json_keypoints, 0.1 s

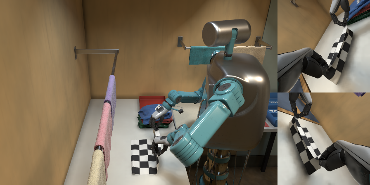R 381 -58 112, 13 3 -99, 79 60 12, 0, tips 15 43 122, 21 54 125, 4 53 124. L 330 176 110, 13 3 -99, -93 34 -12, 0, tips 15 -45 122, 22 -54 125, 4 -54 124. Base. Camera 220 1208 986, 18 -88 -45, -98 -21 0
{"right": {"points": [365.0, -61.7, 231.2, 373.3, -64.3, 111.1, 389.0, -52.2, 113.6], "thumb": [15.4, 43.1, 122.4], "index": [21.1, 54.1, 124.5], "middle": [4.1, 53.4, 124.0]}, "left": {"points": [314.0, 172.3, 228.5, 320.8, 179.3, 108.5, 339.4, 172.5, 110.8], "thumb": [14.9, -44.6, 122.1], "index": [21.9, -53.9, 124.9], "middle": [4.4, -53.8, 123.9]}, "base": [0.0, 0.0, 0.000]}

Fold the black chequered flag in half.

{"right": {"points": [377.0, -59.4, 228.7, 383.7, -62.3, 108.5, 399.3, -50.0, 110.8], "thumb": [17.6, 56.5, 116.7], "index": [20.2, 44.2, 120.6], "middle": [4.3, 49.5, 122.2]}, "left": {"points": [325.3, 176.0, 226.5, 330.6, 182.7, 106.3, 349.2, 175.8, 108.4], "thumb": [17.2, -57.2, 116.8], "index": [20.3, -44.0, 120.4], "middle": [3.9, -51.2, 122.3]}}
